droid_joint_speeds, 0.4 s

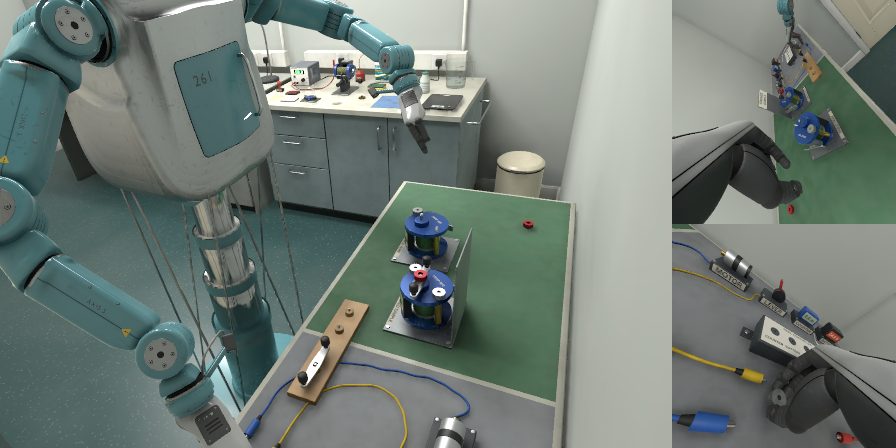R joints 18 53 -51 68 17 -30 70, 423 -487 15, 0 0 -100, 90 -43 0, 16, tips 15 29 124, 24 60 125, 6 59 125. L joints 44 67 -64 104 73 -35 -39, 459 297 210, 31 14 -94, -42 91 0, 11, tips 16 -28 124, 16 -65 125, 6 -43 74. Torso joints 492. Base. Camera 751 -717 656, -41 74 -53, 90 43 -9

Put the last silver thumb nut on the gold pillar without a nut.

[0.10, 0.30, -0.20, 0.35, 0.22, 0.04, -0.16, 0.99, 0.000, 0.000, 0.000, 0.000, 0.000, 0.000, 0.000, 0.000, 0.000, 0.00, 0.00, 0.00, 0.00, 0.00, 0.00, 0.00, 0.89, 0.000, 0.000, 0.000, 0.000, 0.000, 0.000, 0.000, 0.000, 0.000, 0.000, 0.000, 0.000, 0.000]
